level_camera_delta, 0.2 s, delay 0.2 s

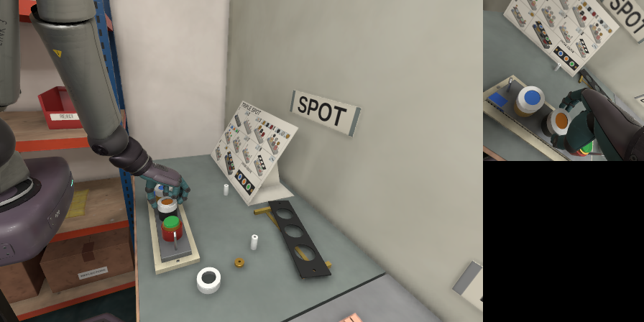R -182 390 526, 0 100 0, 88 0 48, 52, tips 15 12 124, 24 79 125, 6 80 125, -10 42 56, -22 41 51. Base. Camera 472, 3 43 90, 100 -7 0

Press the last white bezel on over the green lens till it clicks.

R512482479500501500509t500496500i499506500m500505500r500498506l501497506 B500500500
